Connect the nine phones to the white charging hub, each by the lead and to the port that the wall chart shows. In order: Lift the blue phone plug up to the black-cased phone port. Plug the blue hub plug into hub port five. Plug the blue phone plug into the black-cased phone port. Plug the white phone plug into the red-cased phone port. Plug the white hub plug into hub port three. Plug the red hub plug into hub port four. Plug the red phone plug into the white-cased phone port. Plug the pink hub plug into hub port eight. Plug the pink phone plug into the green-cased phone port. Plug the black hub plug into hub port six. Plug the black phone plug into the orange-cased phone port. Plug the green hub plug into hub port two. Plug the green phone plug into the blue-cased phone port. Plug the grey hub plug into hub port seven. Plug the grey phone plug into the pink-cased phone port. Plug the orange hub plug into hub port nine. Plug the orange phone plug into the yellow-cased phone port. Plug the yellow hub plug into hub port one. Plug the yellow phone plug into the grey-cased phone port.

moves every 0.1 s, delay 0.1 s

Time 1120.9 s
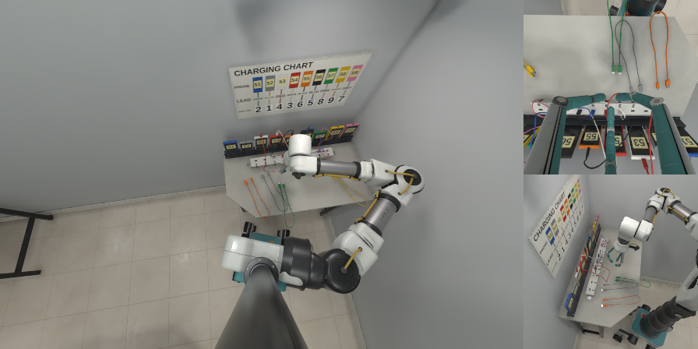C569 R533727344498599515406493534023t500482699i515509699m485509700e620662304

R495509493
R496507495501499501500
R496507494
R497507495502500500500
R496507494502500500500
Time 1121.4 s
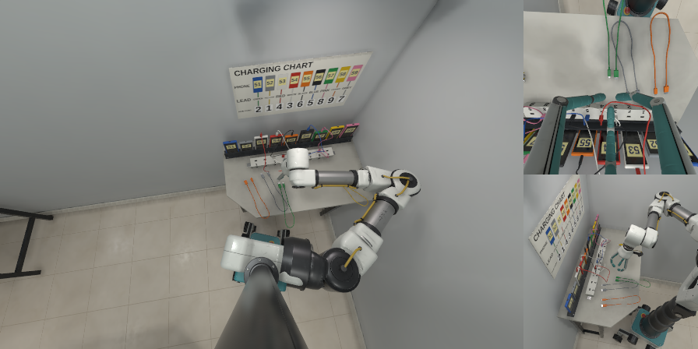C569 R531732340496598519406490531023t500482699i515509699m485509700e621667303

R491506495503497500500e497527495
R486505496503495500500e487561492
R489505496503496500500e477591483
R499508494502501500500e472604470
R505520492500503500500e482576467
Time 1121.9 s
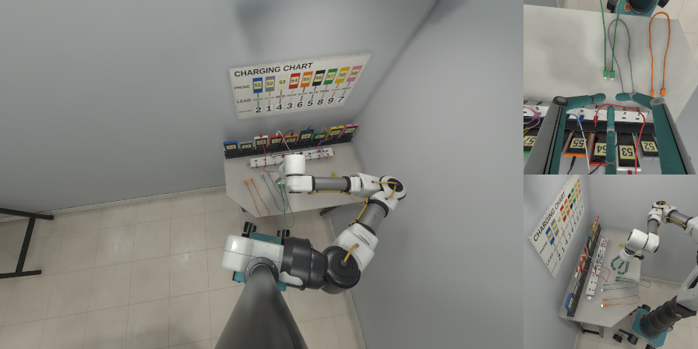C569 R527736339495597522404489527023t500482699i515509699m485509700e617685301

R502534490499502499500e497537475
R497542493498500498500e508504488
R495543496497499498500e507498494
R495535498496499499500
R496526498496499499500
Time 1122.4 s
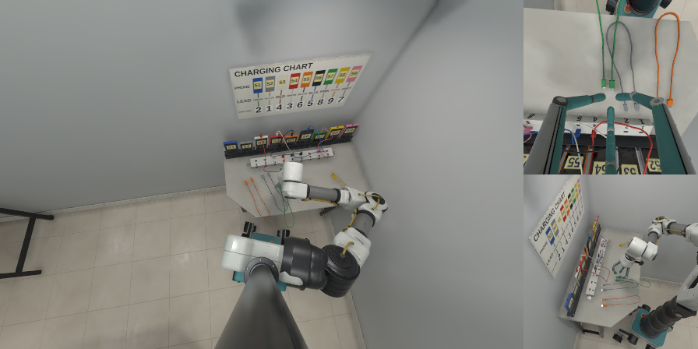C569 R528750336496598520405490529023t500482699i515509699m485509700e613703293

R497515498498499500500
hold
hold
hold
hold
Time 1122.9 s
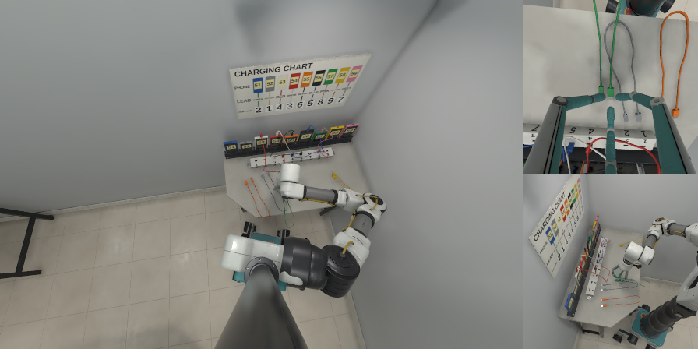C569 R527757336496598517404491528023t500482699i515509699m485509700e613705292

R498507501
R498515501
R498523501500501500500
R498525502
R498521501500501500500
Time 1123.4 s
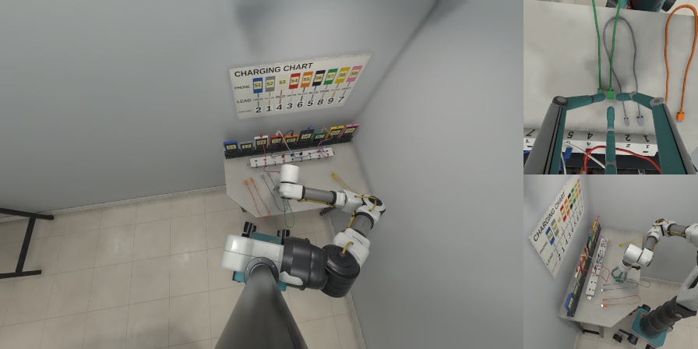C569 R527762336496598517405491528023t500482699i515509699m485509700e613706291

R498516500
R498509500
R499506499
hold
hold
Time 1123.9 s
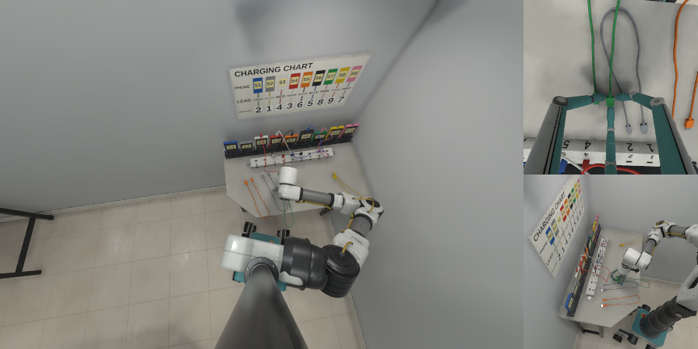C569 R527768337496598517405491529023t500482699i515509699m485509700e612709289

hold
Rt500504500i497498500m504497500
hold
Rt500504500i496498500m505497500
Rt500502499i498499499m504498498
Rt500506498i493496497m509495497
R499502498t500509497i489493496m513492495
hold
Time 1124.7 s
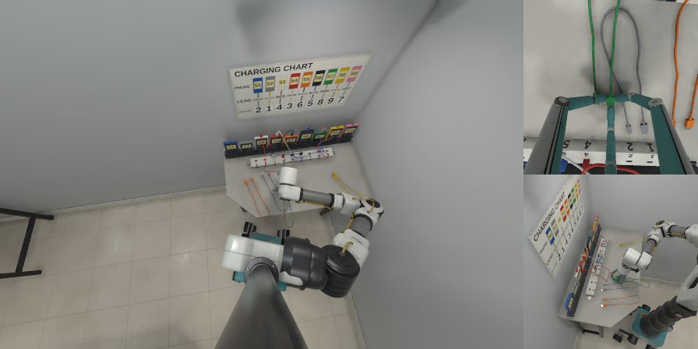C569 R527768337496598518405491529017t500485699i512508699m486508699e612709289

Rt500509497i490493496
R499500498m508495498
R499496498t500509497i490492496
R499488498
R499479499
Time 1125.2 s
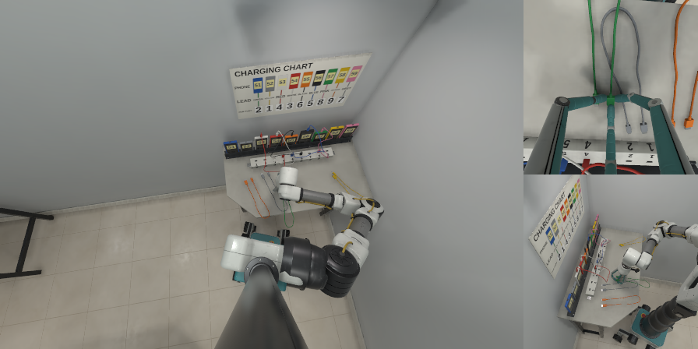C569 R527767337496598517405491529014t500486699i511507699m490506698e612709289

R499477499t500506498i494493497m503498499
R499483499
R499492499i494492497
hold
hold
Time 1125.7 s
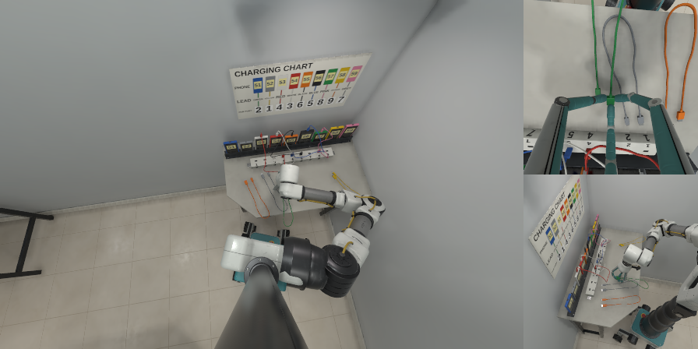C569 R527761336496598517405491529014t500486699i511507699m490506698e612707291

hold
R490497497504499501500
R481495494509498502500
R468493489516496504500i494492497m502499500
R460490488520495505500
R455490493519495505500
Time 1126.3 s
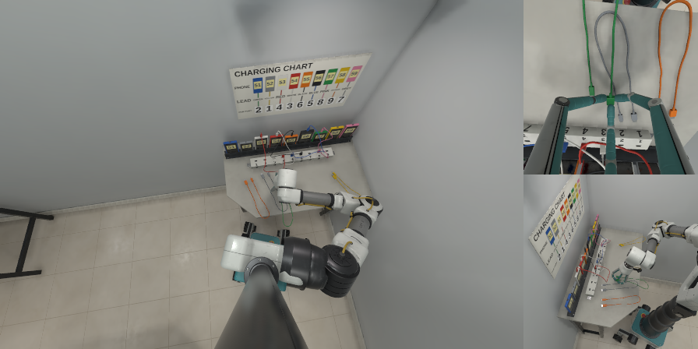C569 R520759335493596528404485525014t500485699i511507699m490506699e609711290

R455491502515496504500
R456494513
R458496521e465504526
R463497528501500500500
R469498532
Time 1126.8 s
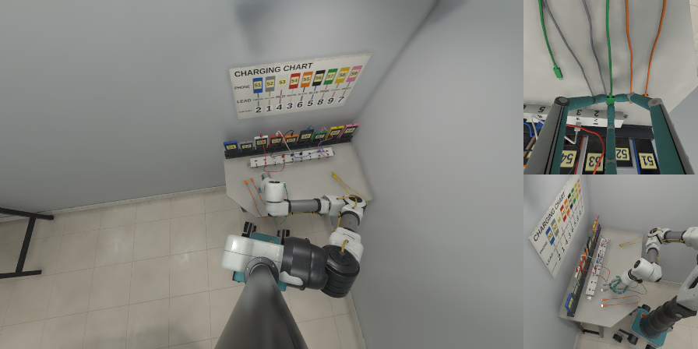C569 R503756339487589543404478518014t500485699i511507699m490506699e598716295

R477500536
R483501537
R487502539501501501500t501507498m500499500
R489502539
R489502537
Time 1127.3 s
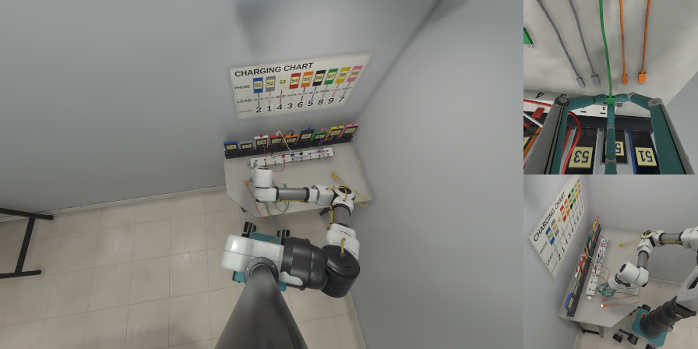C569 R493756354488589543404478518014t500486699i511507699m490506699e588714304

R490502533501501500500i493495497m506496497
R492505524
R494507514
R497507507
R498506503
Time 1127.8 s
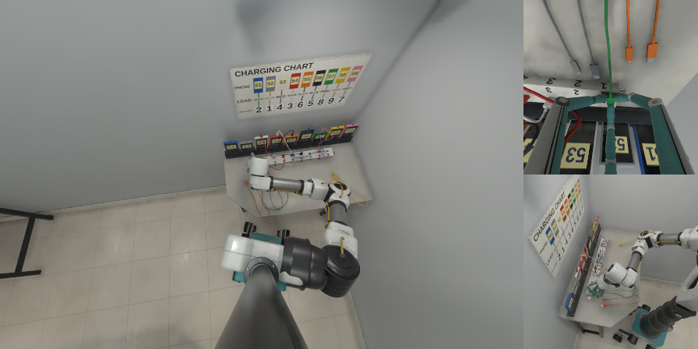C569 R490759367488589544405478519014t500486699i511507699m490506698e583712308

hold
hold
Rt500507499i491493497m508495497
Rt500508498i490493496m509494496
Ri489492496
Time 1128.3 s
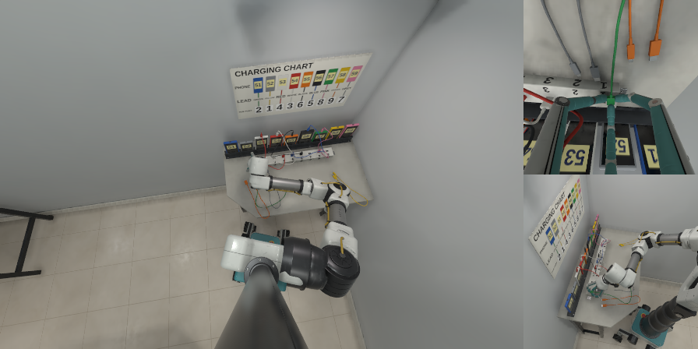C569 R490760368488589544405477519013t500487698i511508699m490507699e583712308

hold
hold
R499499500
hold
hold
